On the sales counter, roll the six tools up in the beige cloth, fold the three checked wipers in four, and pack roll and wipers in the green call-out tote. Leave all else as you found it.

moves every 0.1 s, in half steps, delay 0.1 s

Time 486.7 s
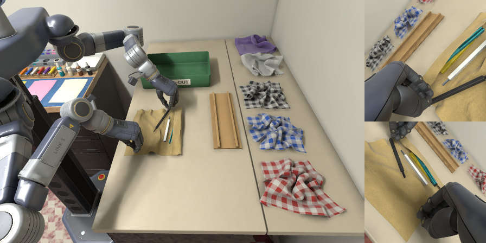C544 R446650377500600500595500530000t512546621i523549625m502551626r488551622l473553609e403617295 L476653431498600501405498533000t513459623i522450625m504449625r488449621l472447610e432612516

L505504528500510500500
L503506520500506500500r500499500
L502508512500504500500
L498506504
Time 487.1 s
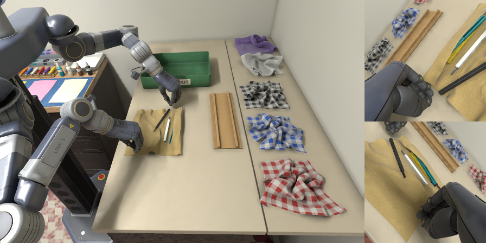C544 R446650378500600500595500530000t512546621i523549625m502551626r488551622l473553609e403617295 L477654438498600501409498541000t513459623i522450625m504449625r488448621l472447610e426614522

L498504500t502498500i499503499r500499500
hold
hold
Lr500499501
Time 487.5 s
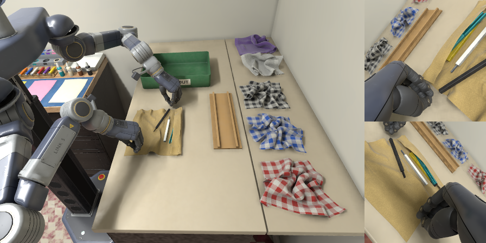C544 R446651377500600500595500530000t512546621i523549625m502551626r488551622l473553609e403617295 L477655438498600501409498541000t514458623i521449625m504449625r488446622l472447610e426615522

hold
Lr500499500
L498502500t501499500i500502500r500501500
L498504498
L498506496r499500500
L498508496t502498500i499503499r500501500
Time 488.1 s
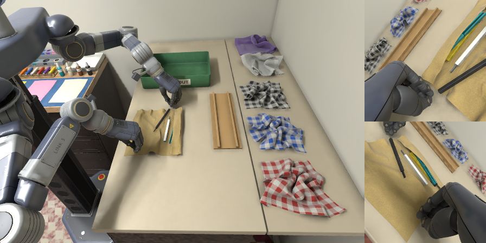C544 R446651377500600500595500530000t512546621i523549625m502551626r488551622l473553609e403617295 L477656438498600501409498541000t514459624i521449626m504449625r488447622l472447610e426615521

L496506494
L494502490
L492500488
L492498488t501498499i500502499
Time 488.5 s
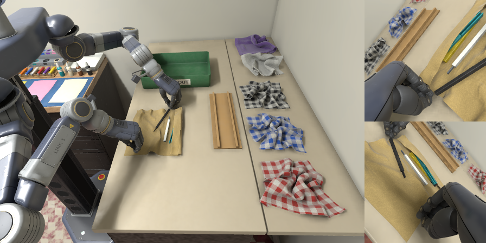C544 R446651377500600500595500530000t512546621i523549625m502551626r488551622l473553609e403617295 L477657435498600501409498541000t514459624i521450626m504449625r488448622l472447610e427616520

L492498490
L492498490e508494494
L492500488i500502499
L492498488
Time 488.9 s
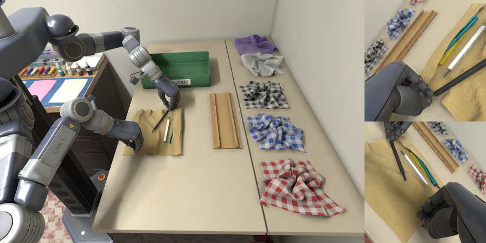C544 R446650377500600500595500530000t512546621i523549625m502551626r488551622l473553609e403617295 L476657433498600501409498541000t514458623i521449625m504449625r488448622l472447610e428615519

L492498490
L492498490
L490500490
L490500490
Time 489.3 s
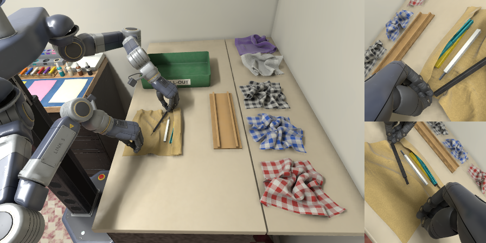C544 R446651377500600500595500530000t512546621i523549625m502551626r488551622l473553609e403617295 L474657431498600501409498541000t514458623i521449625m504449625r488448622l472447610e430615517

L490498490
L490498490
L490498490
L490500490
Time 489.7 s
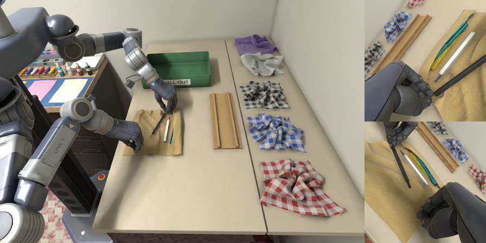C544 R446651377500600500595500530000t512546621i523549625m502551626r488551622l473553609e403617295 L472657428498600501409498541000t514458623i521449625m504449625r488448622l472447610e432616515

L490500490
L490500492
L490498492
L488498492
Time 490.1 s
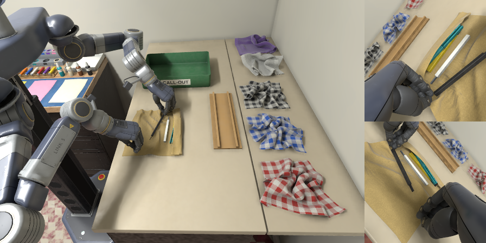C544 R446651377500600500595500530000t512546621i523549625m502551626r488551622l473553609e403617295 L471657426498600501409498541000t514458623i521449625m504449625r488448622l472447610e433616514

L488498492t502493498i499508497m500502499r500501500l500504500
L488500490t503488496i499511496m500504498r500502499
L488500490t503488496
L490498492
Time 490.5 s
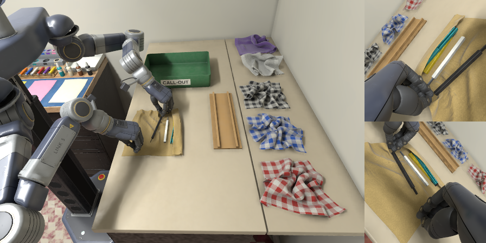C544 R446651377500600500595500530000t512546621i523549625m502551626r488551622l473553609e403617295 L469657424498600501409498541000t514457623i522451625m504450625r488449621l472451610e434616512

L492498494e504496498
L494498496e504494498
Le502496498
L496500500
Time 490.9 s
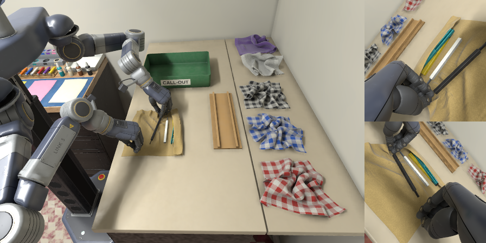C544 R446651377500600500595500530000t512546621i523549625m502551626r488551622l473553609e403617295 L468657423498600501409498541000t514457623i522451625m504450625r488450621l472451610e435616511

hold
hold
hold
hold
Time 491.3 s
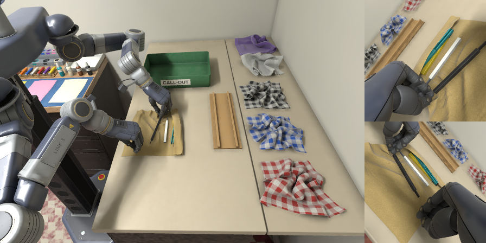C544 R446651377500600500595500530000t512546621i523549625m502551626r488551622l473553609e403617295 L468657422498600501409498541000t514457623i522451625m504450625r488450621l472451610e435615511

hold
L502498506
L504498510
L505500514
L507500518
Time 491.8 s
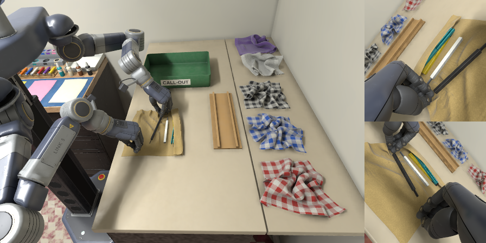C544 R446651377500600500595500530000t512546621i523549625m502551626r488551622l473553609e403617295 L468657423498600501409498542000t514457623i522451625m504450625r488450621l472451610e434615512

L509500520
L509500520
L509498520
Ri500498500 L507498520
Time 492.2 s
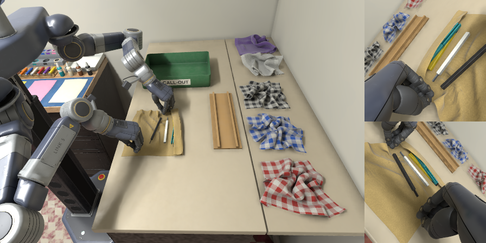C544 R446651377500600500595500530000t512546621i523549625m502551626r488551622l473553609e403617295 L470657428498600501409498541000t514457623i522451625m504450625r488450621l472451610e432616515

L507500520t502497499i499502499m500501500r500499501l501496500
L507500520t502500500i499501500m501500500
L507498516t501500500
L506498510m500501499
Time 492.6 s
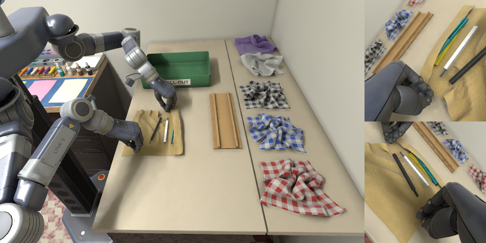C544 R446651377500600500595500530000t512545621i523548625m502551626r488551622l473553609e403617295 L473657432498600501409498541000t514458623i522450626m504449625r488449621l473449610e428616518

L502500506i500502499
hold
hold
hold
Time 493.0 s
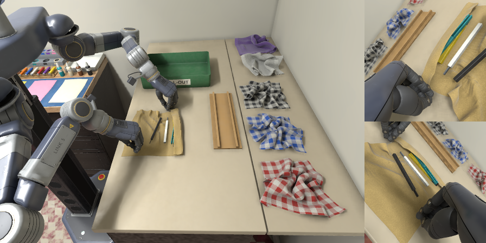C544 R446651377500600500595500530000t512545621i523548625m502551626r488551622l473553609e403617295 L474657434498600501409498541000t514458624i522449625m504450625r488449622l473447610e427616519

Rt499497500i500502501m500502500r500502500l499502501 Lt501501500i500499500m500498500r500498500l499498500
Rt499486502i501511503m500510501r499511501l498509501 Lt501510501i500490502m500491501r499491500l498491501
Rt498475501i501520502m499516500r500517501l499518501 Lt501520501i501480501m500481501r499479501l499480500
Rt500474501i500523500m500521500r500520500l500518500 Lt501522500i499479500m500478500r500483500l499480500
Rt501483501i499517500m501513499r501512499l501513500 Lt501515500i499484499l501485499
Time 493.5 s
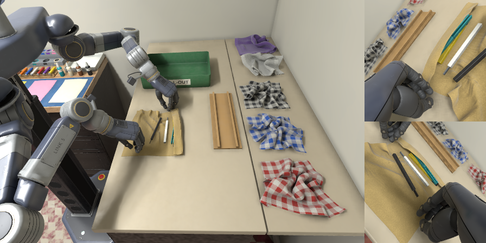C544 R446651377500600500595500530009t511534622i524557627m502559627r487560623l471561610e403617295 L474657434498600501409498541010t514466624i522441627m504441626r487440622l471439610e427616519

Rt502492501i498511499m502510500r500509499l501509499 Lr501492499l501492499
Rt502498501m501505499 Lr500494500
Rt502500501 Lt500501500
hold
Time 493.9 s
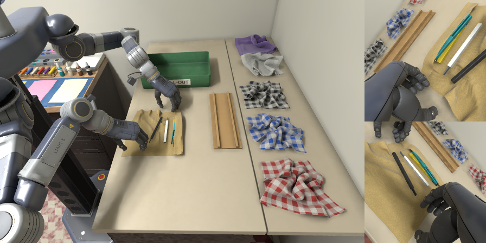C544 R446651377500600500595500530043t512517623i522575626m503575626r487574622l472576609e403617295 L474657434498600501409498541041t515481624i521425626m504425625r488426622l472423609e427616519

Ri500500499r500501500
Rt501501500m501500500
hold
L498496502
Rt501500501i499500500m500499500 L498492502e502490502
L496486502
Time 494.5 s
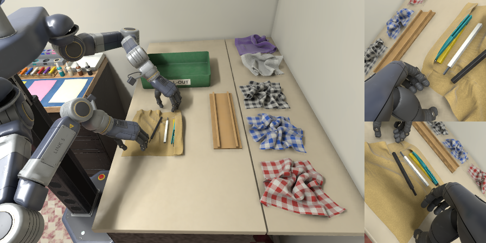C544 R446651377500600500595500530043t514518624i522575625m504576625r487576622l472577609e403617295 L474657434498600501409498541042t515482624i521425626m504425625r487424622l472423609e427616519

L492482502
L486478501500498500500
L478478501
R498498500500502498500 L464482499500496500500
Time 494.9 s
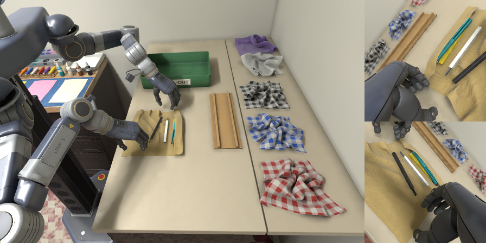C544 R446651377500600500595500530043t514518625i521575625m504575625r487576622l472577609e403617295 L472653434498600501409498541042t515482624i521425626m504425625r487424622l472423609e428614520

L450490496500492500500
R494500504500502500500 L440494494498492498500e502496496
R492502506500506500500 L436498494498492498500e504498494
R490502508500508500500 L438500494500492500500e510500490
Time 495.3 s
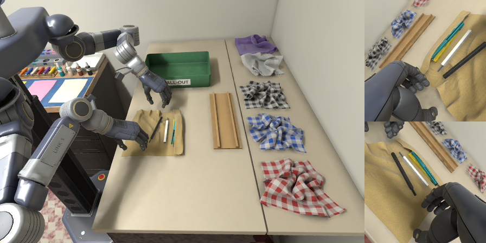C544 R446650378500600500596500528043t514518625i521575625m504575625r487576622l472577609e403617295 L462651433499600500407499537042t515482624i521425626m504425625r487424622l472423609e428613520

R490502510500508500500 L444500494500492500500
R492502508500508500500 L456498494500494500500
R492502506 L470500497500496500500
R494502504500502500500 L482500497
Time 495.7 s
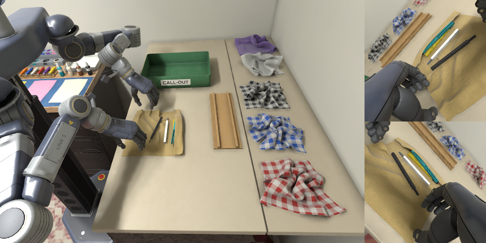C544 R445651379500600500597500522043t514518625i521575625m504575625r487576622l472577609e407618297 L451650432500600499405500531042t515482624i521425626m504425625r487424622l472423609e430613518

hold
hold
hold
R498500500 L498500500
R496502500 L496504498
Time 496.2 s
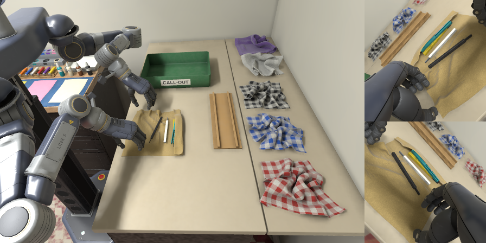C544 R444651380500600500598500521043t514518625i521575625m504575625r487576622l472577609e408618298 L448651431500600500405500530042t515482624i521425626m504425625r487424622l472423609e431614517

R494506500 L494508494
R494510500 L494510492
R494512500e494498498 L496514492502500500500
R494512500500500502500 L496516492
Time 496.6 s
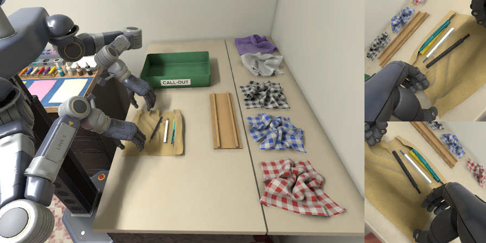C544 R443653380500600500598500521043t514518625i521575625m504575625r487576622l472577609e407619297 L448652430500600500405500530042t515482624i521425626m504425625r487424622l472423609e432615516

R496512500 L496514494
R498512500 L496512496
R498510500 L496510498
R498506500 L498508500
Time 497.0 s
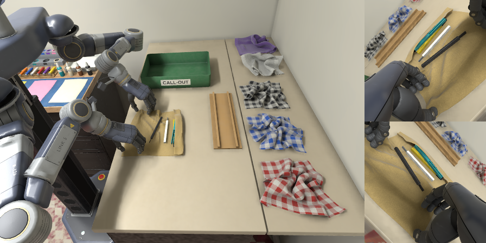C544 R443656379499600500598501521043t514518625i521575625m504575625r487576622l472577609e406619297 L448656429500600501405499530042t515482624i521425626m504425625r487424622l472423609e433616514

R498504500 L498506502
R498504502 L498504502
hold
hold
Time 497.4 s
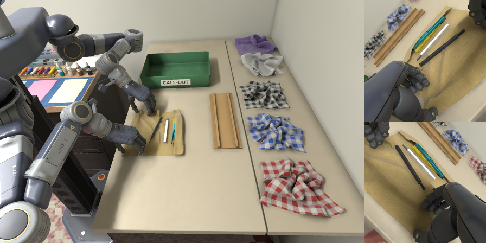C544 R443657379499600500598501521043t514518625i521575625m504575625r487576622l472577609e405620297 L447657429500600500405499530042t515482624i521425626m504425625r487424622l472423609e432617514

R498498500
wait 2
R498500500 L498500500
R498502500 L498502500
hold
R498504500 L498504500
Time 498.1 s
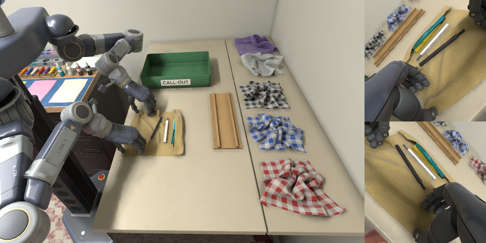C544 R443658379499600500598501521043t514518625i521575625m504575625r487576622l472577609e405620297 L447657429500600500405500530041t515482624i521425626m504425625r487424622l472423609e432617514

Rt501501500 Li500499499
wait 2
Ri501500500m500501500
Lm501499500
hold
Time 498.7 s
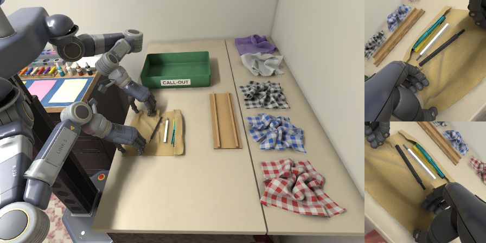C544 R443658379499600500598500521043t515518625i521575625m504576625r487576622l472577609e405620297 L447658429500600500405500530042t515481624i521425625m504425625r487424622l472423609e432617514

Li500500501m501499501
Rt501506499i500496500m500496500r500495500l500495500 Lt500495501i500504501m500504501r500505500l500505500
R500504502t500506500 L500504500t500495500
Ri500496500m500496500r500495500l500495500 Li500505500m500505500r500505500l500505500
R500504502t500504500i500496500m500496500r500495500l500495500 L500506500t500494500i500506500m500506500r500506500l500505500
R502504500t500504500i500496500m500496500r500495500l500495500 L500506500i500506500m500505500r500506500l500505500
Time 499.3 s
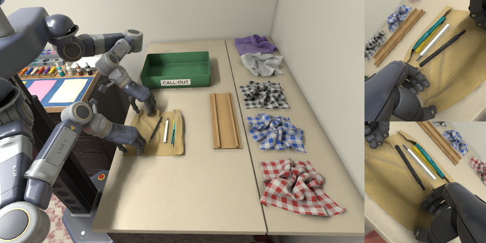C544 R443658380500600500598500521034t515522624i521571625m504572625r487571622l472572609e405620297 L448658428500600500405500530034t515477624i521428626m504429625r487429622l472428609e432617514

R502504500t500505500i500496500m500496500r500495500l500495500 L500506500t500496500i500506500m500505500r500506500l500505500
R502504500i500496500m500496500r500495500l501495500 L500506500t500495500i500506500m500505500r500506500l500505500
R502504502t500505500i500496500m500496500r500495500l501495500 L502506500t500494500i500506500m500505500r500506500l501505500
R504504502t500505500i500496500m500496500r500495500l500495500 Li500506500m500505500r500506500l501505500
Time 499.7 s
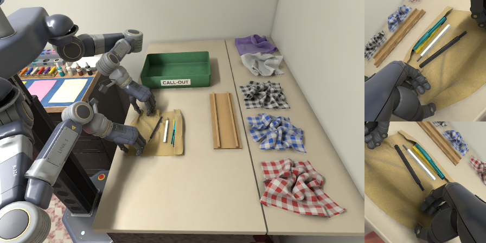C544 R444658380499600500598501521027t515526625i521568625m504568625r487565622l472567609e405620297 L449658428500600500405500530024t515473625i521434626m504435625r487436622l472433609e432617514

Rt501505500i500496500m500495500r500495500l500495500 L500506500t500495500i500506500m500505500r500506500l500505500
R502504500t501505500i500496500m500496500r500495500l500495500 L500506500t500494500i500506500m500505500r500506500l500505500
R502504500t500506500i500496500m500495500r500494500l500495500 L500506500t500494500i500506500m500505500r500506500l500505500
R502504500t500506500i500496500m500495500r500494500l500495500 L500506500t500494500i500506500m500505500r500506500l500505500
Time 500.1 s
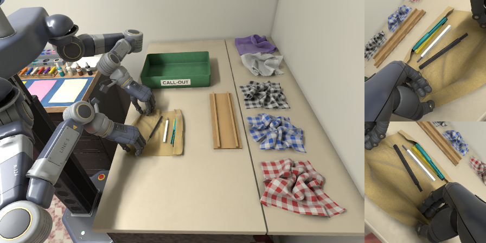C544 R444658380499600500598501521018t515530625i521563625m504562625r487559622l472561609e406620297 L449658428500600500405500530012t515468625i521441626m504441626r487443622l472439609e432617514

R502504500t500506500i500496500m500495500r500494500l500495500 L502506500t501494500i500507500m500505500r500506500l500505500
R504504500t500506500i500495500m500495500r500494500l500495500 Lt500493499i500507499m500505499r500506500l500505500
Rt500506500i500495500m500495500r500494500l500495500 L500506500t500493500i500507499m500505500l500505500
R502504502t500506500i500495500m500495500r500495500l500495500 L500506500t500495499i500506498m500506499l500505500
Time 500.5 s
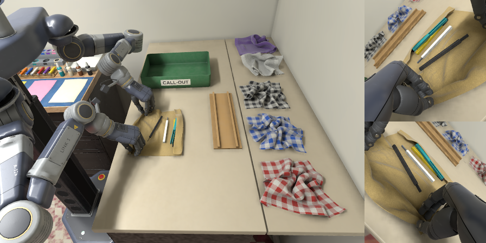C544 R445658380499600500598501521005t515537625i521557625m504556625r487551622l472554609e406620298 L450657428500600500405500530000t515462625i521447626m504447626r487451622l472446609e433617514

Rt501507500i500495500m500495500 Lt501497499i500503499l500504500
Rt501508500i500494500m500495500 L500508500t501487496i499508498m500504498
R500506500t501503499i500494499m500494500 Lt503471488i498514494m500507496
R500506500i500493498 Lt506458479i497521490m501510494
